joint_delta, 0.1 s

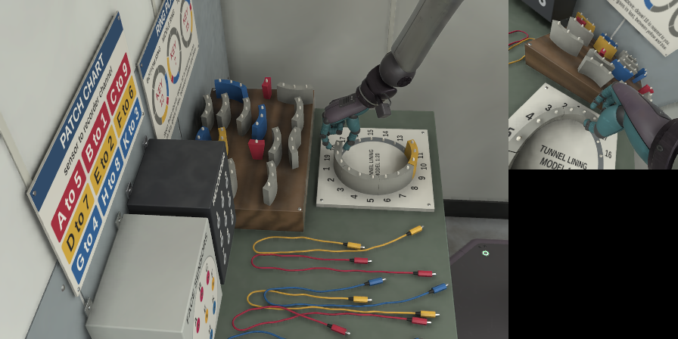R joints 0 42 -8 118 -31 -22 30, 535 -18 5, 4 6 -100, 100 -1 4, 14, tips 15 27 124, 15 67 125, 7 44 67, -10 41 59, -21 39 53. Torso joints 709. Base. Camera 522 1101 1064, 13 -69 -71, -99 -12 -7

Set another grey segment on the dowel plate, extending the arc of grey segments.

R545425570481435602544501t500500500i500500500m499500506r500500504l500500502 B500500500
